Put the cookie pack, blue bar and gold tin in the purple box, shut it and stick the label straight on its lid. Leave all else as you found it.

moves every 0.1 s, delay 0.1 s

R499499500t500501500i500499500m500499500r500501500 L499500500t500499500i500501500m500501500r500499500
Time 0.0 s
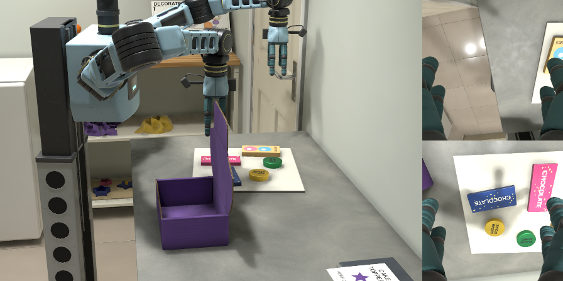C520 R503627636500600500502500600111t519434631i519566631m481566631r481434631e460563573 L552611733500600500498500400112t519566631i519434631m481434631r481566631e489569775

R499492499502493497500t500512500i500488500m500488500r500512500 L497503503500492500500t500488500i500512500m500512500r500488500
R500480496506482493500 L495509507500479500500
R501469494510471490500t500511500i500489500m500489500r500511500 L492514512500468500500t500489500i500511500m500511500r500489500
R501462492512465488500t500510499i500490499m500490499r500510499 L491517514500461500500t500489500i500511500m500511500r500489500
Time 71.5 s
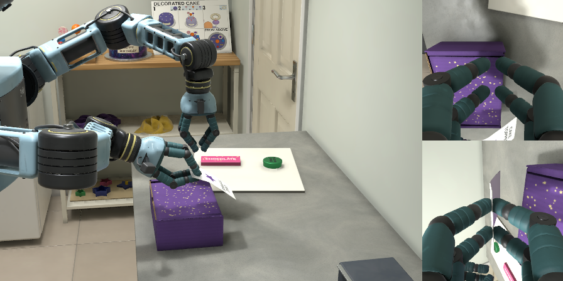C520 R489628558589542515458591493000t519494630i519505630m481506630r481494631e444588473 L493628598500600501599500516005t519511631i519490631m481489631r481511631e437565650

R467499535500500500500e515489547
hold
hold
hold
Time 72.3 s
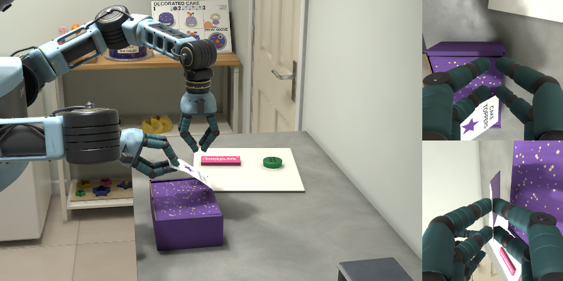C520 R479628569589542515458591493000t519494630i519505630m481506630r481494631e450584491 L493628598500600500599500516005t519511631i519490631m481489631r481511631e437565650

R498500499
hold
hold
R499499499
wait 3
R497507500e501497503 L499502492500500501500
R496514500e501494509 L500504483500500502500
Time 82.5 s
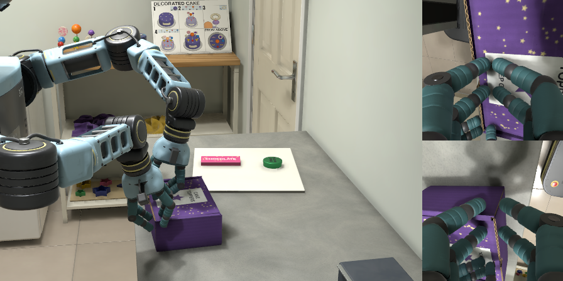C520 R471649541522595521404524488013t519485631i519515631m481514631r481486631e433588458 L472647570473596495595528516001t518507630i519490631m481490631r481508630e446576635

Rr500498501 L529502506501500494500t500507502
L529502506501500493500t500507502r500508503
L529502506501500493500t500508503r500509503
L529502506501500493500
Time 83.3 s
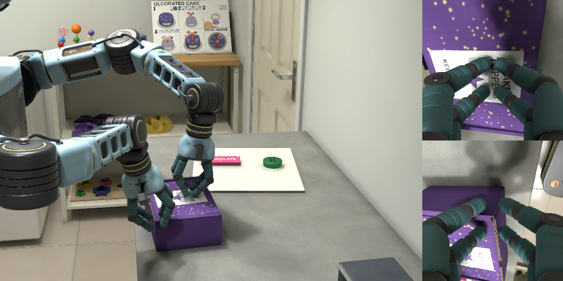C520 R471649541522595521404524488013t519485631i519515631m481514631r481485632e433588458 L490646573485599498598515516004t518509631i519490631m481490631r481510631e446578630

R500486499r500476499e498491499 L512480513t500533499i500480500m500481500r500534499
R504477494i500511500r500484499 L501471524t500526498i500485500r500529498
R507472488r500497500 L491465535t500504499r500507498
R510470483r500504500 L484464544500500501500t500492501r500493500e486476540
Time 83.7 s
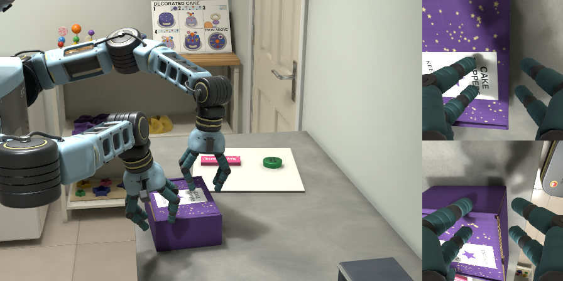C520 R472646540521596521404524488042t519470631i519529631m481528631r481465631e432586458 L495642577489599498598511516052t518540631i519473631m481473632r481539631e446576631

R514471480 L482465549t500489501r500489501
R517472479 L483467551500500502500
R518474479 L483469550r500495500
R513480485 L487477537500500502500
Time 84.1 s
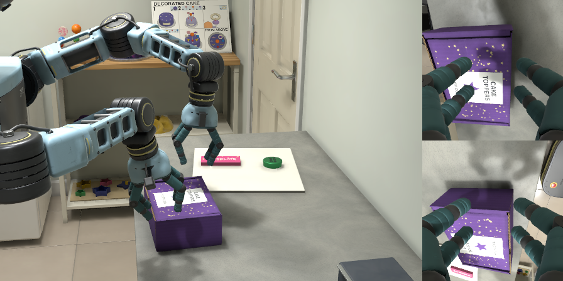C520 R476637534521596521404524488044t519469631i519530631m481530631r481468631e429584455 L491631591489599498598511516046t518532631i519470631m481470631r481533631e441568644

hold
hold
R500498498
hold
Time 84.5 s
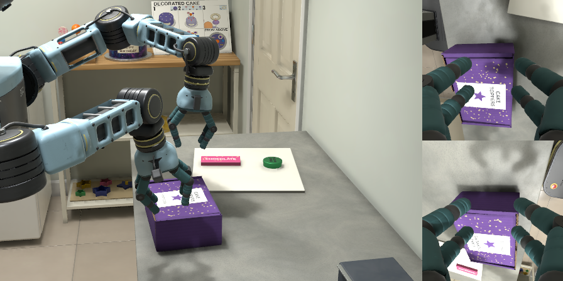C520 R480632531521596521404524488045t519469631i519530631m481530631r481469631e427583454 L487626600488599498598513516045t518531631i519470631m481470631r481531631e437566652

L499500501
hold
hold
hold
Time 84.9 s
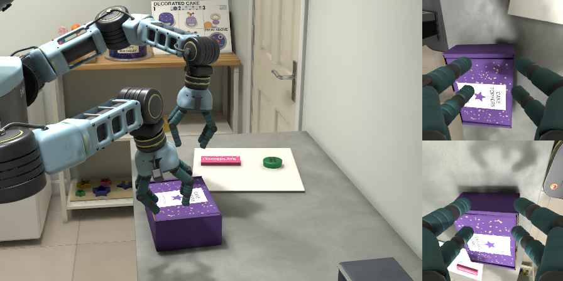C520 R480632530521596521404524488045t519469631i519530631m481530631r481469631e427583454 L488626600487599498598513516045t518531631i519470631m481470631r481531631e437566652

hold
hold
hold
hold
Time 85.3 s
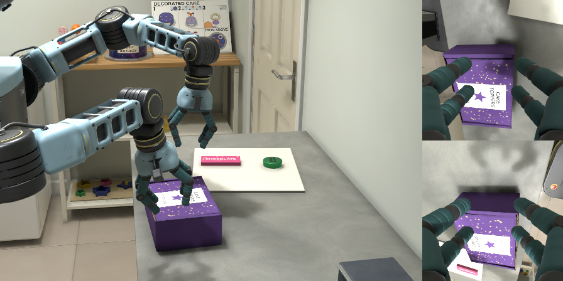C520 R480632530521596521404524488045t519469631i519530631m481530631r481469631e427583454 L488626600487599498598513516045t518531631i519470631m481470631r481531631e437566652

hold
hold
hold
hold
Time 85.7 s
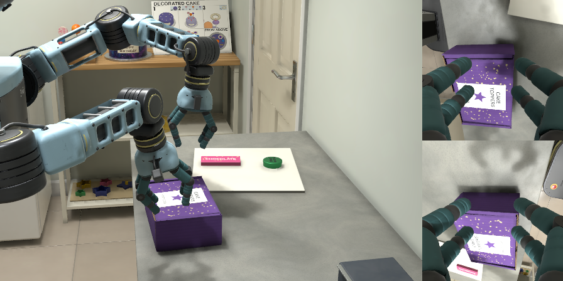C520 R480632530521596521404524488045t519469631i519530631m481530631r481469631e427583454 L488626600487599498598513516045t518531631i519470631m481470631r481531631e437566652

done
